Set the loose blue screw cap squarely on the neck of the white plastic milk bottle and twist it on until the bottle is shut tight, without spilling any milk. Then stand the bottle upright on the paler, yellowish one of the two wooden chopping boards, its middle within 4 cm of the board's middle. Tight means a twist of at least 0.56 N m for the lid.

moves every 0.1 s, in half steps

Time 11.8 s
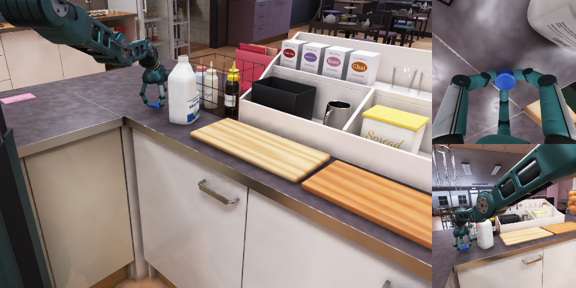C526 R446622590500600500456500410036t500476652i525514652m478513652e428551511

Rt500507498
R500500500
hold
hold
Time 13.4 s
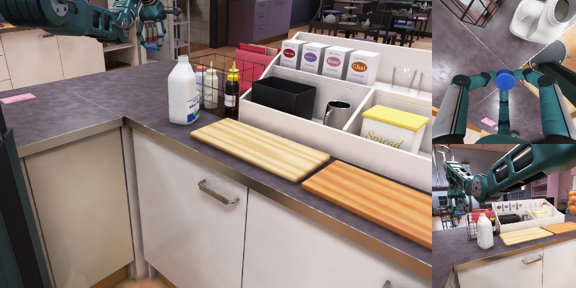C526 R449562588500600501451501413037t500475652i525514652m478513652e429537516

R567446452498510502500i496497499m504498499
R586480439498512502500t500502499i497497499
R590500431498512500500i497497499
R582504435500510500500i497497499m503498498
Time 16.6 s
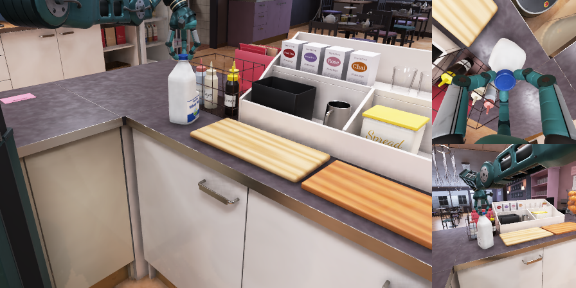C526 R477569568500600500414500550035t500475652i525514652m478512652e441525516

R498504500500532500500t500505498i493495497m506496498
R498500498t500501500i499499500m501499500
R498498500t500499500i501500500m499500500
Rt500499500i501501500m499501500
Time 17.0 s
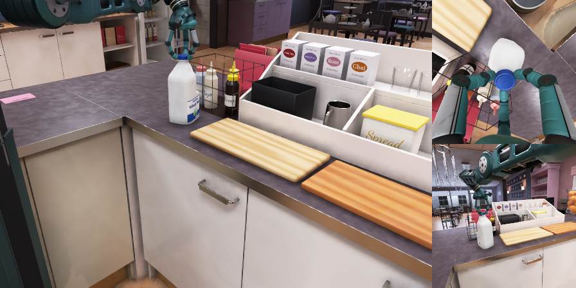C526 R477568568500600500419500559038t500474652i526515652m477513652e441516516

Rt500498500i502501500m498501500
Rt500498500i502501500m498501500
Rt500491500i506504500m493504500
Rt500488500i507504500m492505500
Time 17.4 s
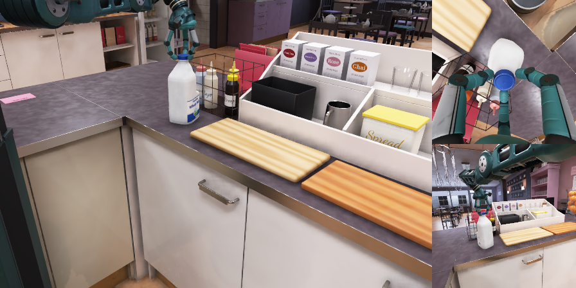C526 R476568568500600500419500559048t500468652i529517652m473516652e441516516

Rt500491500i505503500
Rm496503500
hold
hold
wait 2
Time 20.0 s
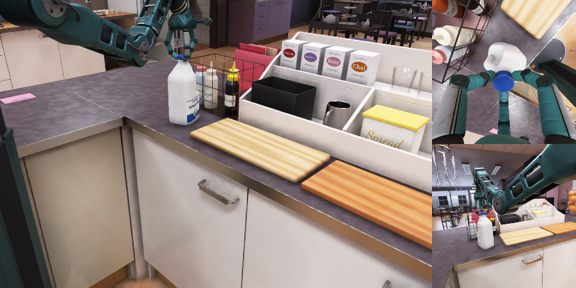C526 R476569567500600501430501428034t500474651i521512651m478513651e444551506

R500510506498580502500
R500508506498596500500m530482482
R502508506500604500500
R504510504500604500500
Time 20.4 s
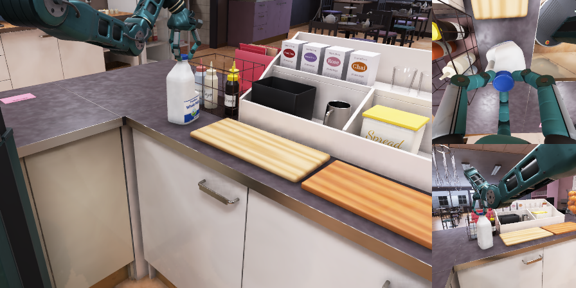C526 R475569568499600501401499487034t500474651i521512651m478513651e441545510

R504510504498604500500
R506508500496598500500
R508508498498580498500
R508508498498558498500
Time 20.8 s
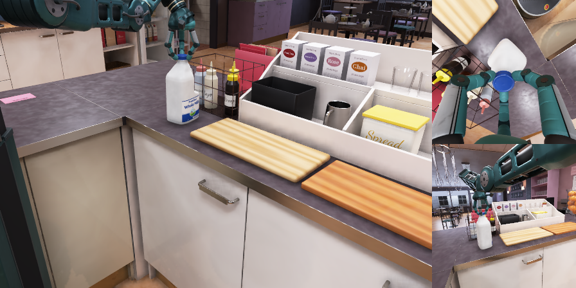C526 R475569568500600501411499546034t500474651i521512651m478513651e440529515

R506508500498544500500t500517492i479488489m521487489
R506504498498528500500t500505498i494496498m507496498
R508500496t500499500i500500501m499500500
R508500498t500499500i501500500
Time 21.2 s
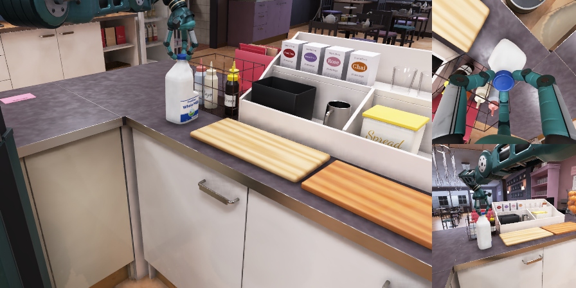C526 R475569568499600500419499559038t500472652i523513652m476514651e441516516

Rt500498500i501501500m499501500
Rt500498500i501501499m498501500
Rt500494500i504502499m494503500
Rt500492501i507504500m492505501
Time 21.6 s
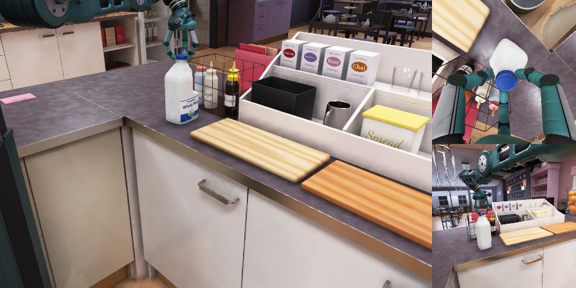C526 R476569568499600500420499559047t500468652i529516652m473516652e441516516

R504500498t500493501i508505501
Rt500495501
Ri502501500m498501500
hold
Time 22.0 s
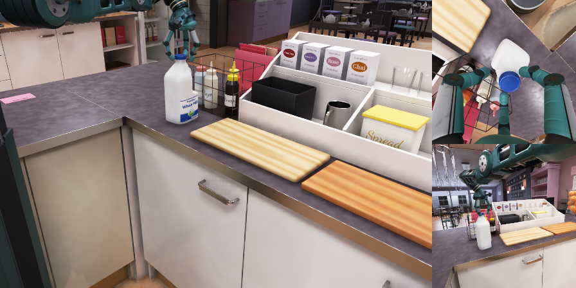C526 R476569568500600500420500560060t500462653i534520652m468519652e442515516

Ri499499500
hold
hold
R490500503
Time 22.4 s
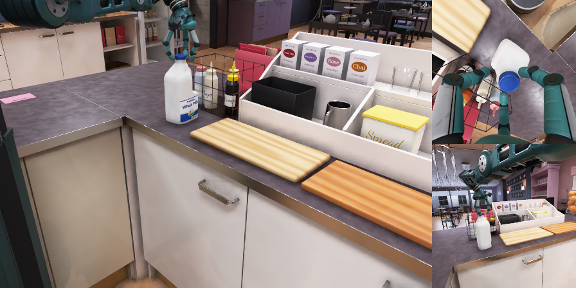C526 R476569568500600500420500560059t500462653i533519652m467519652e441515516

R482498505500498500500
R484498505500484500500
R492500502500470500500
R498502500500462500500
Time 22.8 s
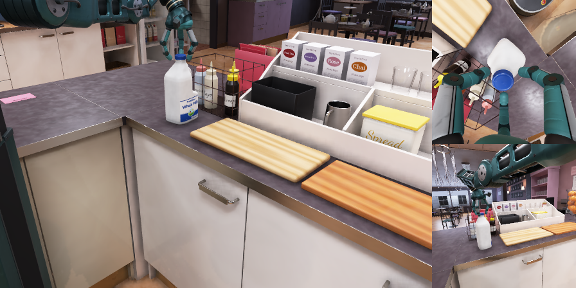C526 R473569569500600500414500551059t500462653i533519652m467519652e439524516

R502500498500462500500
R502500498500458500500
R500500500500432500500
R498500500500400500500t500503500i498499500m501499500
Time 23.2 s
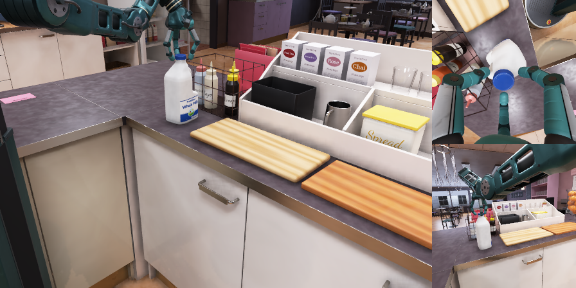C526 R473569569500600500400500507059t500462653i533519652m467519652e439536514

R500500498500384500500t500509500i494496500m506496500
R502500496500382500500t500513500i490494500m510494500
R502500498502388500500t500506500i490494500m510494500
R502500498502400500500t500503500i496498500m504498500
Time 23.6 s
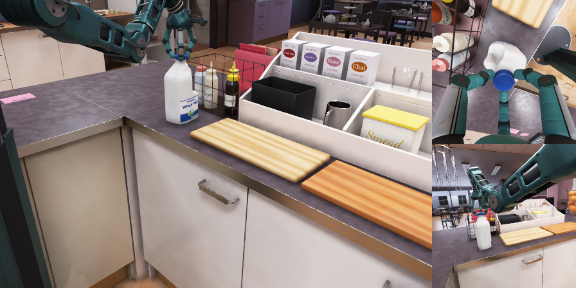C526 R473569569500600500427500432039t500472653i524514653m476514652e441549508

R500500498500436500500t500502499i499499500
R500498500500474500500t500509497i492495497m507496497
Rt500515494i485491493m516491493
R498500500t500514495
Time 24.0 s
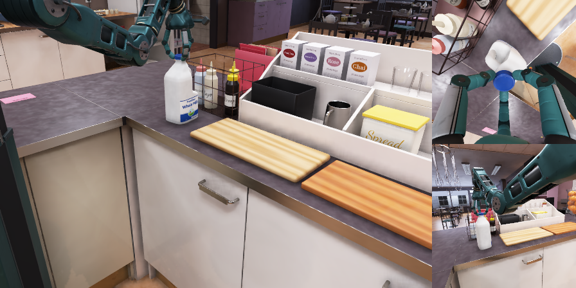C526 R474569569500600500442500419036t500474652i523513652m477513652e444551506

R498504498t500514494i485491492m516491492
R498508498500504500500t500514495i485492493m515491493
R498510500500524500500i485491493m516491492
R498508500500550500500t500517493i482490491m519489490
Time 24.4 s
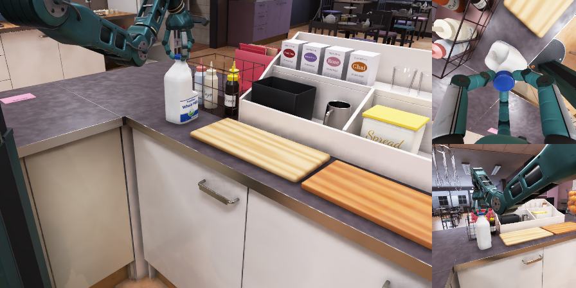C526 R474569569500600501433501426035t500474652i522513651m477513652e443551506

R498508500498574502500t500519492i480489490m521488489
R498508500498592502500t500520491i479488489m523487488
R498508500498600500500i478488489
R496508502498604500500m523487487
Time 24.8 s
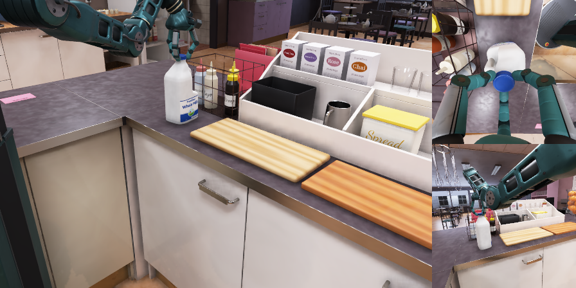C526 R474569569500600501402500481035t500474652i522513651m478513651e439546510

R498508502498604500500t500520491i478487488m524486487
R498508502498600500500
R496508502498584500500
R496508502498564500500i477487488
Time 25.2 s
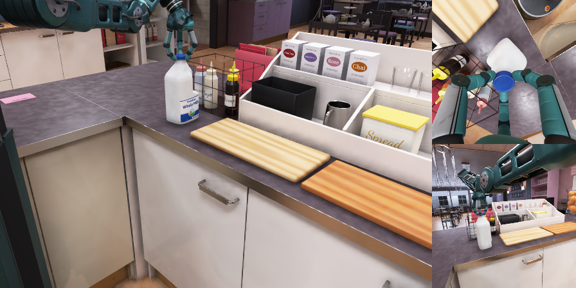C526 R474569569500600501410500544035t500474652i522513651m478513651e439530515

R498506504498546500500t500514495i485491493m517491492
R498502502500526500500t500503499i496498499m504498499
R498498502500510500500t500499500i501500500m499500500
Rt500499500m499501500
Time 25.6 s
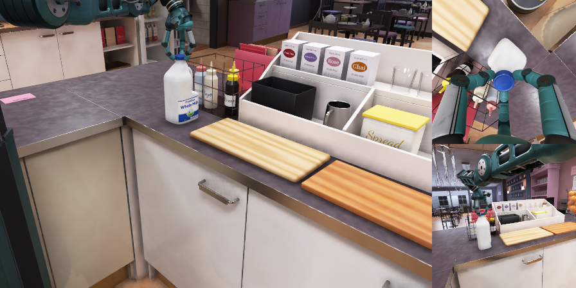C526 R473569569500600500419500558038t500472652i524514652m476514652e440519517

Rt500499500i501501500m498501500
Rt500498500i501501500m498501500
Rt500494499i506503500m494503500
Rt500490499i509505500m492505500
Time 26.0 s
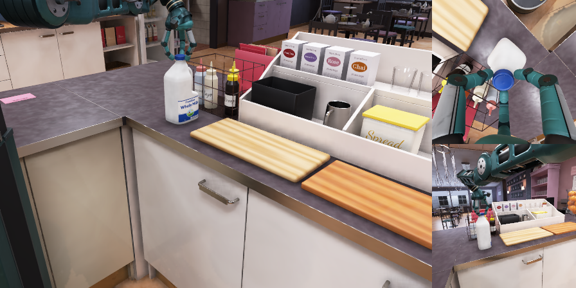C526 R473569569500600500419500558047t500467652i527515652m473516652e440518517

hold
Rt500496501m495503501
Ri502501501
hold
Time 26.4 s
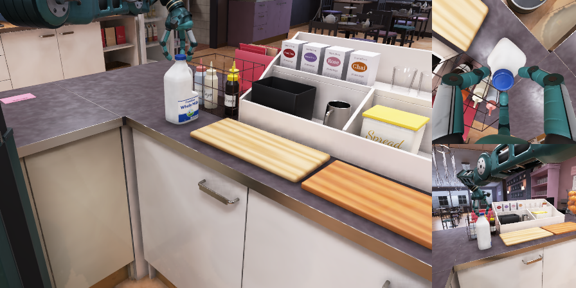C526 R473569569500600500419500558060t500461653i533519652m467519653e440518517

Rt500501500
hold
hold
R500500500500482500500
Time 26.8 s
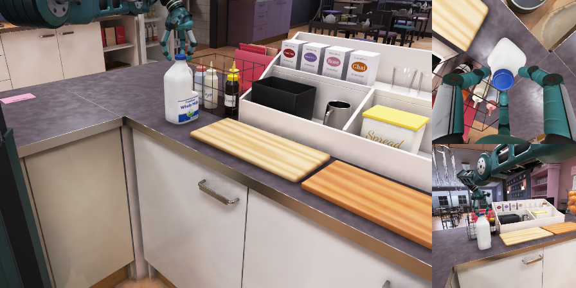C526 R473569569500600500418500557060t500462653i533519653m467519653e440518517

R500498498500464500500
R500500496500454500500
R502498496500452500500
R500500496500430500500
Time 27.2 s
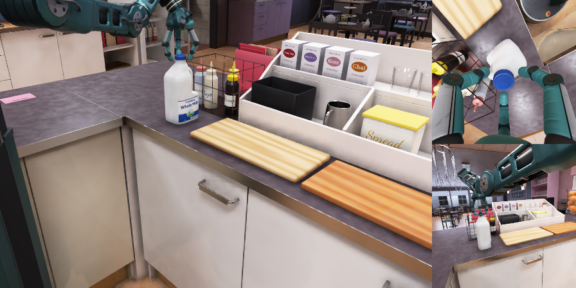C526 R474569569500600500403500526060t500462653i533519653m467519653e439533515

R500500498500402500500t500502500i498499500m502499500
R500502498500386500500t500508500i493496500m507496500
R502500498500382500500t500513500i489494500m511494500
R502498498500388500500t500504499i497498499m503498499
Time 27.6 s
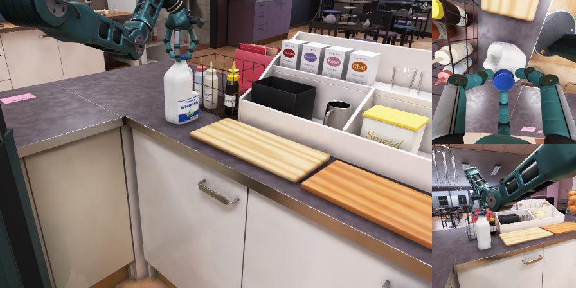C526 R473569569500600500415500447043t500471653i526515653m474515653e440548509

R502498498500400500500t500513495i483490493m517490493
R502500498502434500500t500524489i471483483m529483483
R500500500502472500500t500534482i461478472m539478472
Rt500533482i462478471m539478471
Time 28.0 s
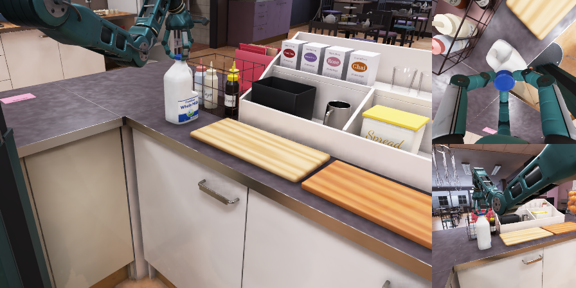C526 R473569569500600500442500419034t500475651i522513651m478513650e444552506

Rt500531483i463478473m537479473
R502504498t500529484i464479475m535480475
R502512498500502500500t500528485i465480477m534481477
R502514500498522500500t500527486i466481478m533481478
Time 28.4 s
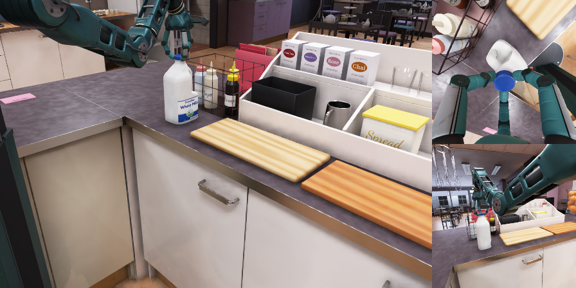C526 R473569569500600501440501420034t500475651i522513651m478513650e443552505

R502514500498550500500t500526486
R504514500498578502500i467481479m532482479
R504514500498594502500
R502514498498602502500
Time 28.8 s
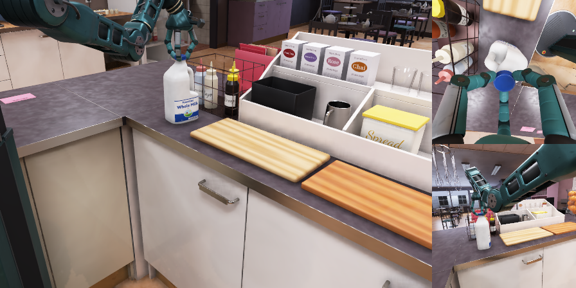C526 R474569569500600501407500463034t500475651i522513651m478513650e440548509

R500514498498604500500
R498514500498606500500
R498514502498604500500
R500514502498586500500
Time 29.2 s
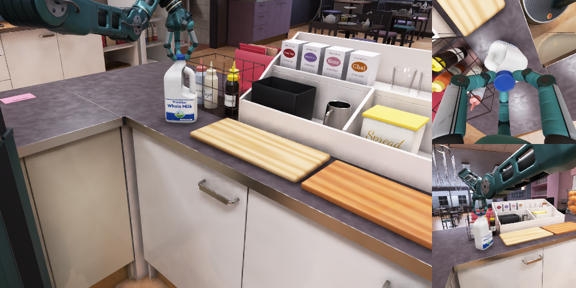C526 R473569569500600501406500533034t500475651i522513651m478513650e439535514

R502514502498564500500
R502514500498550502500
R502510498498538502500t500514494i481489491m518490491
R500502498t500499500i499500500m501500500
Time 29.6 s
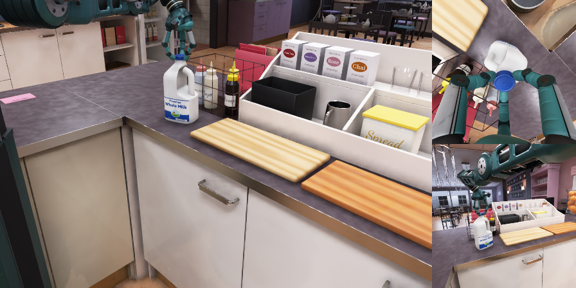C526 R474569569500600500420500560035t500475651i523513651m478513651e440518516

R500498498i501500500m499500500
Rt500499500i501501500m499500500
Rt500499500i501501500m499501500
Rt500498500i501501500m498501500
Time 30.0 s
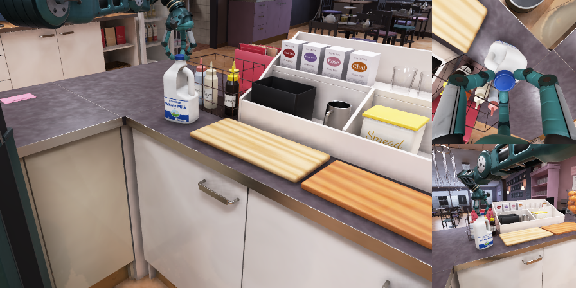C526 R474569569500600500421500561040t500472651i525514651m476514651e440516517

Rt500491500i507504500m492505500
Rt500490501i508504501m490506501
Rm493504501
hold
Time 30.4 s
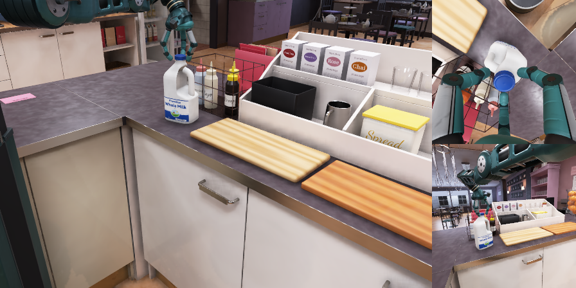C526 R474569569500600500421500561058t500463652i532518652m467519652e440516517

R500498500
hold
hold
hold
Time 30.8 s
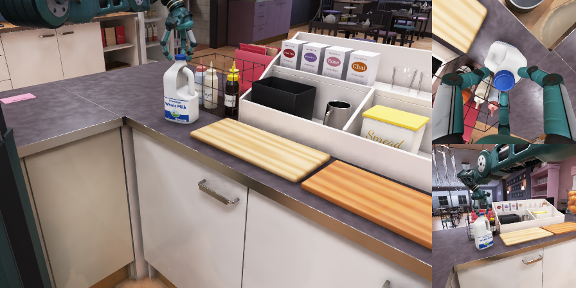C526 R474569569500600500421500561059t500462652i532519652m467519652e440516517

R500500502500484498500
R500500502500466498500
R498504500498458498500
R498502500498458498500
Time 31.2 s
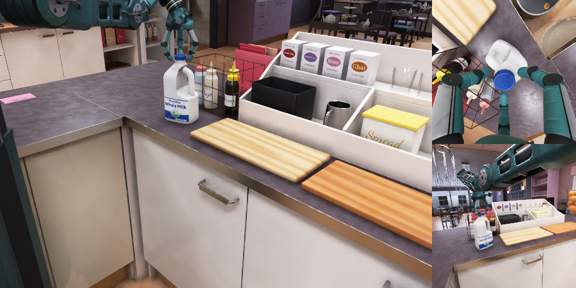C526 R474569569501600500409501541059t500462652i532519652m467519652e439528516

R498500500498442496500
R498500498500416496500
R498502498500398494500t500504500i496498500m504498500
R500500496500388494500
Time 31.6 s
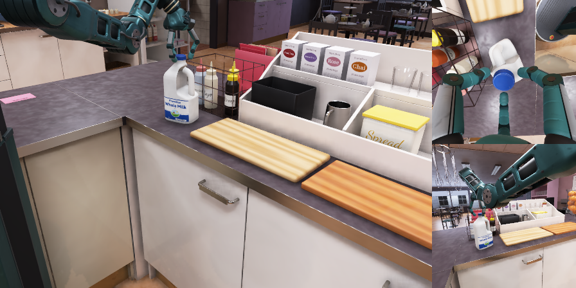C526 R473569569504600501402505480056t500464652i531518652m468518652e437544511

R502498496502388494500t500504500i496498500
R504498496504396494500t500504500i496498500m504498500
R502500498504422494500t500504500i496498500
R500500500502460498500t500504500i496498500m504498500
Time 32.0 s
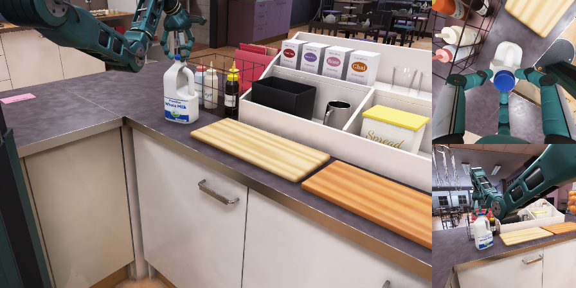C526 R473569569506600507434509425046t500469652i527515652m472516652e440555505

R500500500t500504500i496498500m503498500
Rt500504500i496498500m503498500
Rt500504500i496498500m503498500
Rt500504500i501500500m503498500
Rt500499500i499499499m499500500
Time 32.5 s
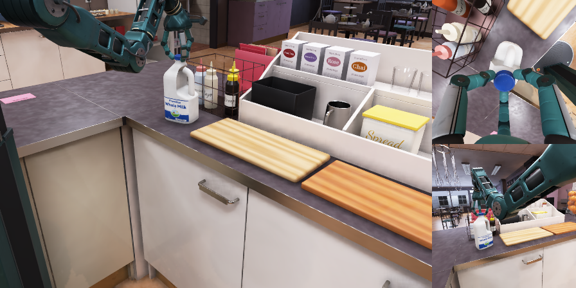C526 R474569569505600507436509424039t500473652i525514653m475514652e441556504

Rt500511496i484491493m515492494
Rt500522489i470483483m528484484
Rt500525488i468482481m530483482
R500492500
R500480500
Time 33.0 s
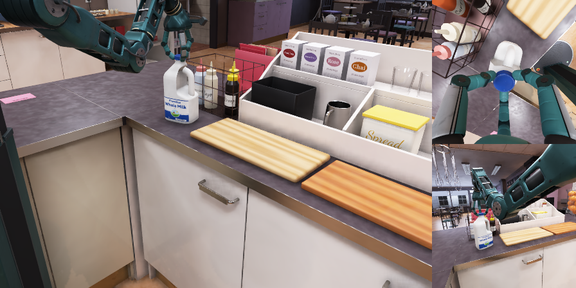C526 R473569569505600506435508424035t500475652i522513652m478513651e441555504

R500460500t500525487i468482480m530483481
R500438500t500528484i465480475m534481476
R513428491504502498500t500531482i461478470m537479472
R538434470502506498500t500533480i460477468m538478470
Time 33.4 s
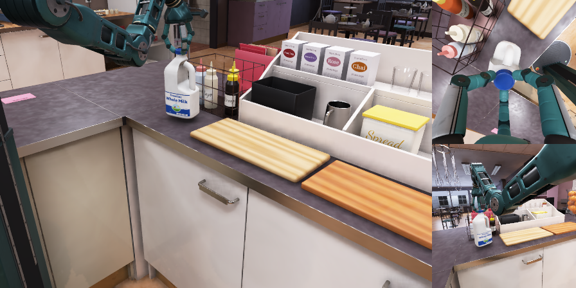C526 R475562569505600506435508424034t500475652i522513652m478513651e443551507

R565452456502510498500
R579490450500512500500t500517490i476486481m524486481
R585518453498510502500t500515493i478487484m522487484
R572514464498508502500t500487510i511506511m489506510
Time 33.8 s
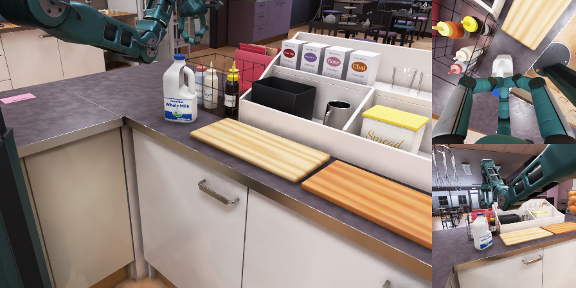C526 R490557560506600507430509429000t500493644i505503643m494503644e452549503

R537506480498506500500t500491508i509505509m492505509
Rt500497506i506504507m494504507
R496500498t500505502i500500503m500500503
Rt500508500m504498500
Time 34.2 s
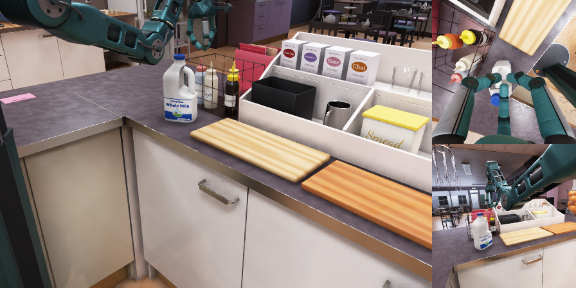C526 R494557557506600506428509431011t500488653i512507653m487507653e455549502

Rt500507500i495497500m505497500
Rt500504500i497498500m503498500
R496500504t500491500i505503500m496503500
R486500507498498502500t500485499i510506499m490506499
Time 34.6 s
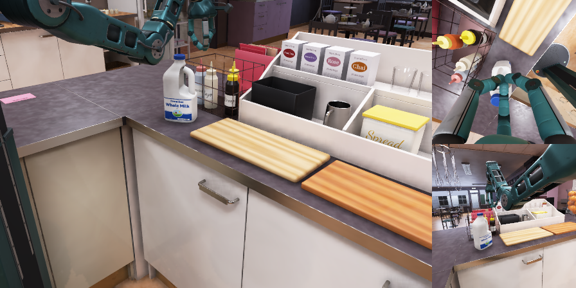C526 R494558557506600506428509431004t500492653i510505653m490506653e454549502

R477500511t500480499i515508499m485508499
R475500515498498504500t500481500i516509500m483510500
R473500516498498504500t500482500i516509500m484509500
R473502516498498502500
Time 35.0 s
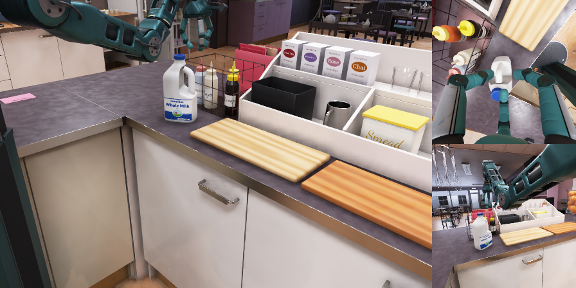C526 R489558560504600504429506430046t500468652i526515652m473516652e452547504

R471502516498498502500t500494500
R471500516498498502500
R471500516498498502500
R471502516498496504500
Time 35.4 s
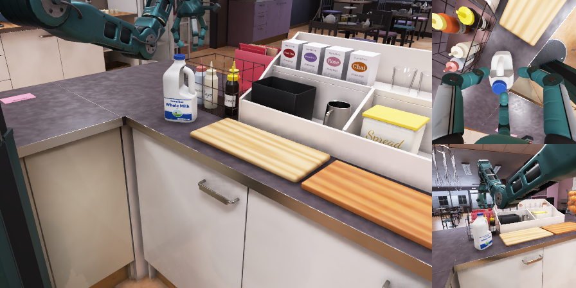C526 R483558564503600503430504429059t500462652i533519652m467519652e449546506

R471502516
R473502516498498502500
R473504516496498502500
R473506516498498502500
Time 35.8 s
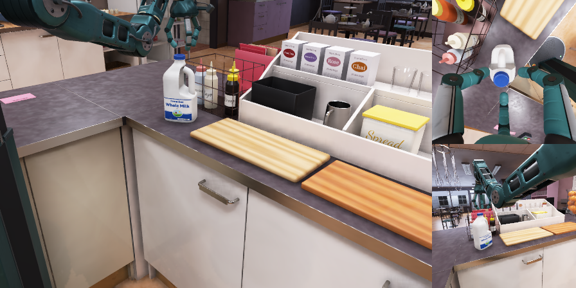C526 R477559567501600501431501427059t500462652i533519652m467519652e446545508

R475514515498498502500
R481522511
R488526507
R492526504
